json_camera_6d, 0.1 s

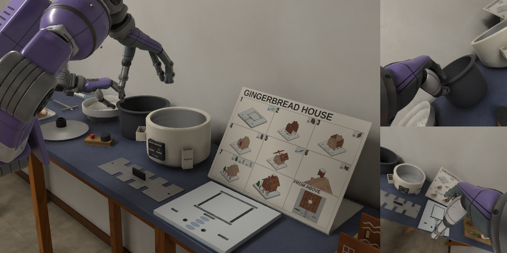R -111 -109 1090, -1 93 37, 81 -21 55, 96, tips 15 -12 123, 21 106 124, 4 106 125, -13 107 122. L -275 -87 1698, 50 71 50, -79 61 -8, 24, tips 15 -32 124, 21 -69 125, 4 -73 125, -13 -72 121. Base. Camera 678, 1 -93 -37
{"right": {"position": [-0.111, -0.109, 1.090], "rotation": [-0.588, -0.307, 0.748, 0.809, -0.211, 0.549], "gripper": 0.096, "thumb": [0.015, -0.012, 0.123], "index": [0.021, 0.106, 0.124], "middle": [0.004, 0.106, 0.125], "ring": [-0.013, 0.107, 0.122]}, "left": {"position": [-0.275, -0.087, 1.698], "rotation": [0.361, 0.352, -0.864, -0.787, 0.612, -0.079], "gripper": 0.024, "thumb": [0.015, -0.032, 0.124], "index": [0.021, -0.069, 0.125], "middle": [0.004, -0.073, 0.125], "ring": [-0.013, -0.072, 0.121]}, "base": [0.000, 0.000, 0.000]}

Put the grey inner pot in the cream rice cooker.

{"right": {"position": [-0.112, -0.109, 1.089], "rotation": [-0.588, -0.307, 0.748, 0.809, -0.211, 0.549], "gripper": 0.096, "thumb": [0.015, -0.012, 0.123], "index": [0.021, 0.106, 0.124], "middle": [0.004, 0.106, 0.125], "ring": [-0.013, 0.107, 0.122]}, "left": {"position": [-0.270, -0.091, 1.689], "rotation": [0.360, 0.349, -0.865, -0.787, 0.612, -0.080], "gripper": 0.042, "thumb": [0.015, -0.018, 0.125], "index": [0.021, -0.075, 0.125], "middle": [0.004, -0.075, 0.125], "ring": [-0.013, -0.076, 0.121]}, "base": [0.000, 0.000, 0.000]}
